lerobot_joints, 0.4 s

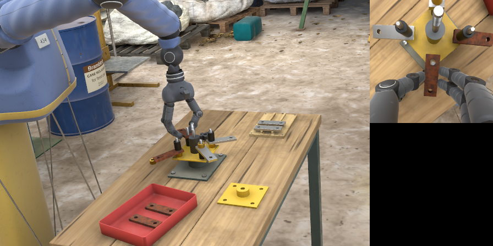R joints 109 28 -123 122 -67 -1 -31, 631 -136 99, 5 -9 -99, -87 -49 0, 25, tips 0 -24 176, 15 24 178, -15 23 178. Torso joints 730. Base. Camera 975 -1810 816, -18 91 -37, 98 15 -12
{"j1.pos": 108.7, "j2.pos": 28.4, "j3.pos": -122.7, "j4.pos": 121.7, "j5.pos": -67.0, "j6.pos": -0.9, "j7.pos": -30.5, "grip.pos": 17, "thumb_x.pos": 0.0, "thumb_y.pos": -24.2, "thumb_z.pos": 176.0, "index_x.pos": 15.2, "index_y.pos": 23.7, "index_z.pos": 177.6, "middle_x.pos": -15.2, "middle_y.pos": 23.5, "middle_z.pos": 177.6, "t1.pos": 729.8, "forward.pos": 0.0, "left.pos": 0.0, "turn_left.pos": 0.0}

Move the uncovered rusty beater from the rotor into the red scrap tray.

{"j1.pos": 108.7, "j2.pos": 30.1, "j3.pos": -122.1, "j4.pos": 121.6, "j5.pos": -66.0, "j6.pos": 0.5, "j7.pos": -32.1, "grip.pos": 6, "thumb_x.pos": 0.0, "thumb_y.pos": -4.5, "thumb_z.pos": 168.7, "index_x.pos": 15.2, "index_y.pos": 6.6, "index_z.pos": 172.5, "middle_x.pos": -15.2, "middle_y.pos": 6.4, "middle_z.pos": 172.6, "t1.pos": 729.9, "forward.pos": 0.0, "left.pos": 0.0, "turn_left.pos": 0.0}
